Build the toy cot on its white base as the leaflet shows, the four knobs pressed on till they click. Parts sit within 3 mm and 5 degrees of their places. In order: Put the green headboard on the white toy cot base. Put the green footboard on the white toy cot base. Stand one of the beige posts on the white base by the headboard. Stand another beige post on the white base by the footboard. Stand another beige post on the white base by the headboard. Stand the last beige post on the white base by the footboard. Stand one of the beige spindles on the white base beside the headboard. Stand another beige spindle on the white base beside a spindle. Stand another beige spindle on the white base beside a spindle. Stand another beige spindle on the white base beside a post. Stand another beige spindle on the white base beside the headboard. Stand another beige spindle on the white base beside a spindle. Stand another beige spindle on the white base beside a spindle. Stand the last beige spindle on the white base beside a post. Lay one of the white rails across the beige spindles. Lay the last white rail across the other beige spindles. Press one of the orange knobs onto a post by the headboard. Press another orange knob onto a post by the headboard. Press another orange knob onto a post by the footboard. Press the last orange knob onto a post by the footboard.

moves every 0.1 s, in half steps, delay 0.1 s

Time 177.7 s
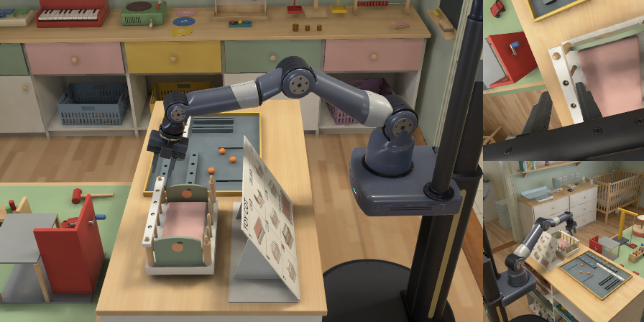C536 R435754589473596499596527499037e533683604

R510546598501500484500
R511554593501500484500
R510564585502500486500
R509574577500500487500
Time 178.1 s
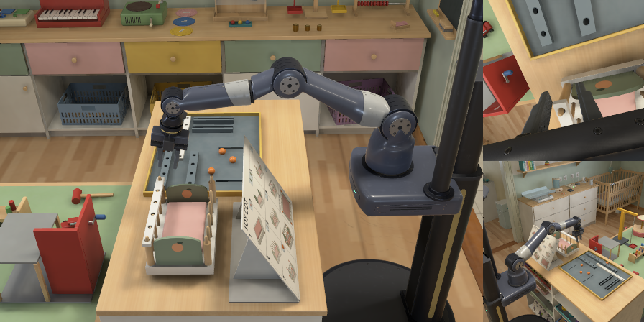C536 R436764610485599500599515499037e529690615

R507580558500500490500
R505582542501500494500
R504568525500498497500
R503546510
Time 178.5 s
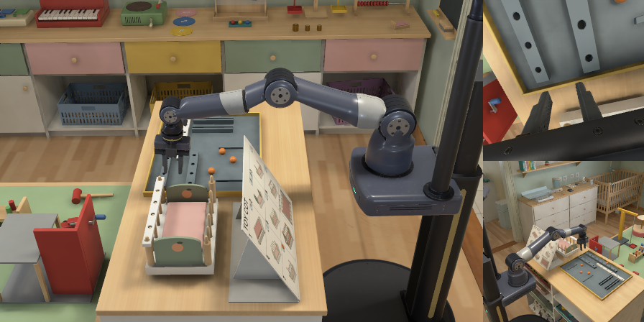C536 R437781623493600500600507499037e524702621

R501520502
R501504502
hold
hold
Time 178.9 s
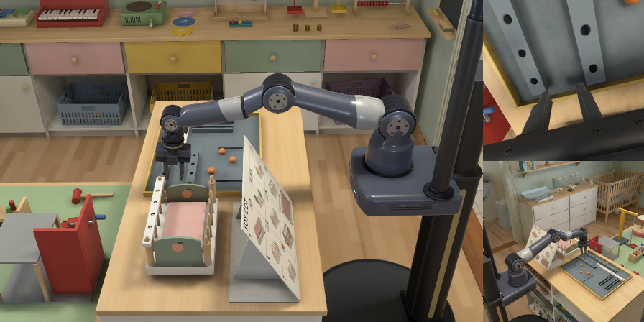C536 R437788625493600500600507500037e523706622

B500499500
B500493500
B500482500
B499469500
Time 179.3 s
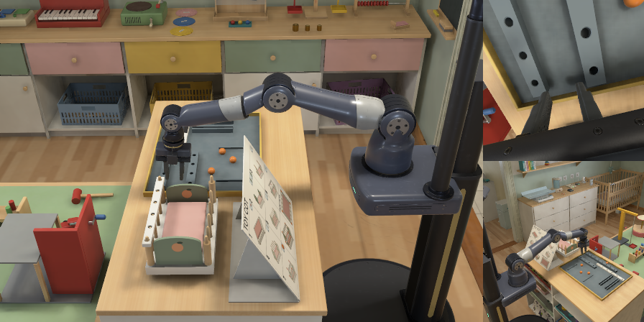C536 R437788626493600500600507500037e523706623

B499458501
R502498503 B499448501
B498442501
B498437500
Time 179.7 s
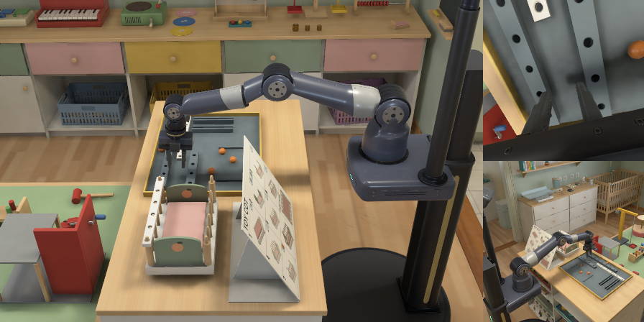C536 R437788645493600500600507500037e523706640

B498436500
B499438501
B499443501
B499450500
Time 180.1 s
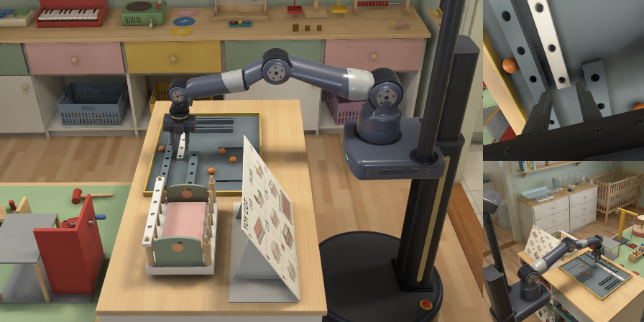C536 R438788672493600500600507500037e524706667

B499460500
B499471500
B499483500
hold
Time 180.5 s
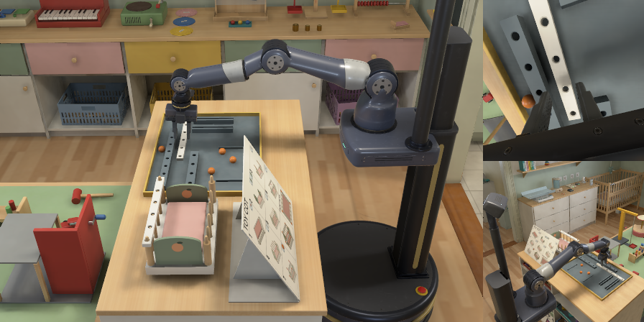C536 R438788689493600499600507500037e524706685

hold
hold
hold
hold
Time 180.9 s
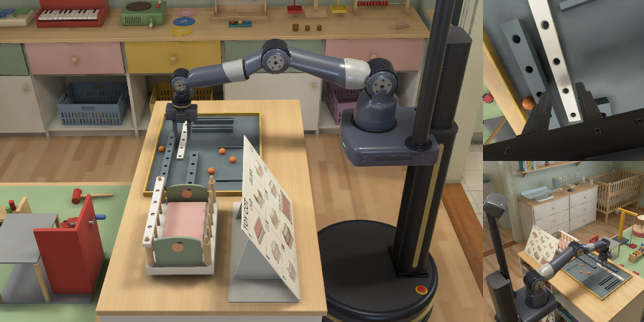C536 R438788688493600500600507500037e524706686

hold
R501514504500502500500
R500532507
R500538507500502500500
R501530504
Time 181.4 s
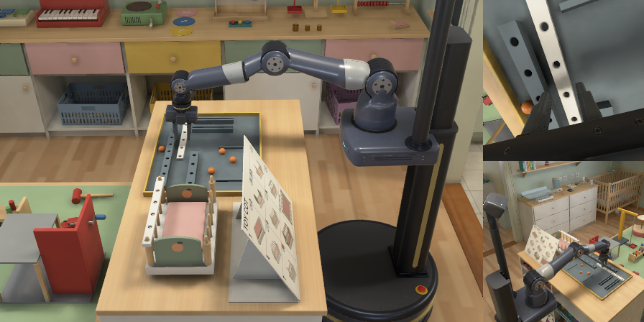C536 R438791689493600500600507500037e523709687

R503528500
R503526500
R503516500
hold
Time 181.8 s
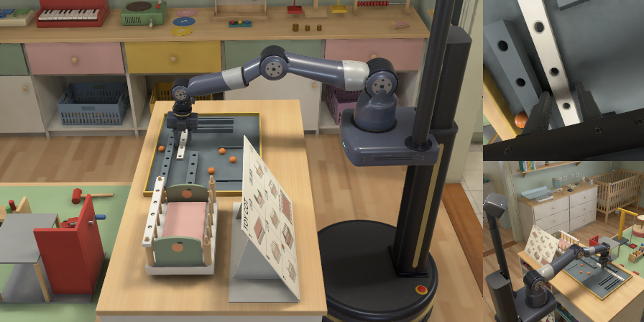C536 R438798690493600500600507499037e523713687

hold
R501498502500500500463
hold
R503498500
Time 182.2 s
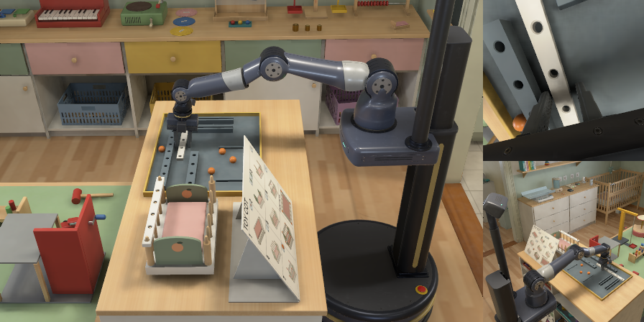C536 R438799690493600500600507499035e523713687

hold
hold
hold
R500494500
R501474502
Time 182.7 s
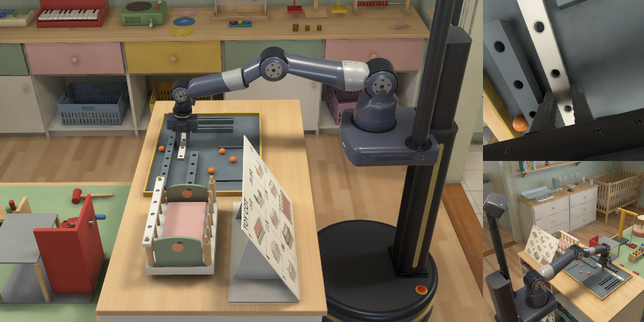C536 R438799690493600500600507499023e523713687

R505452496
R511438479
R520434457
R528436435502500499500
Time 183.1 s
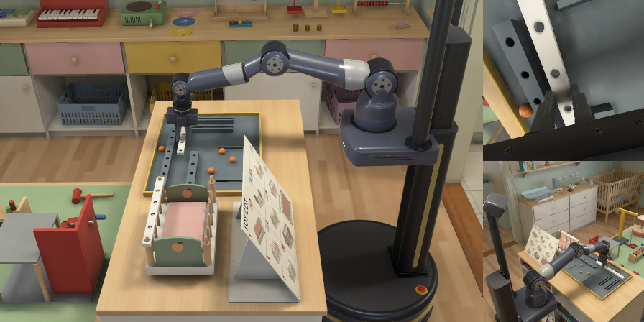C536 R439790688493600500600507499023e524706686

R536442422500498497500
R540448414
R540452411500500497500
R539456410500500497500
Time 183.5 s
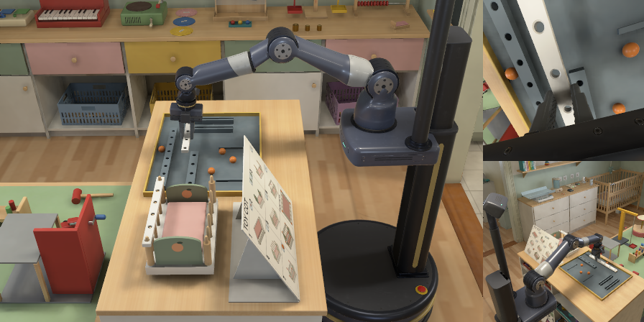C536 R446778672494600500600506500023e529691678

R540458408500500497500
R540460408500500497500
R540462408499500496500
R541464405
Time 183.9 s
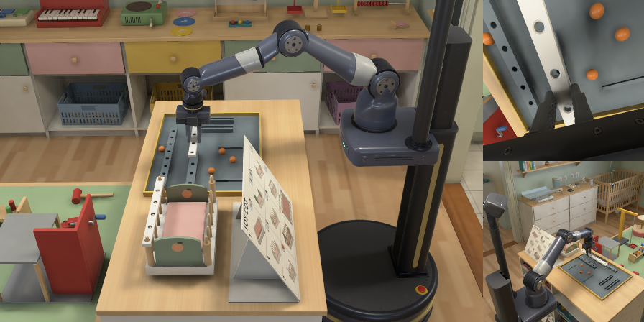C536 R454769652496600501600504500023e535682668

R540466408500498497500
R544468406
R541472405500500497500
R540476408
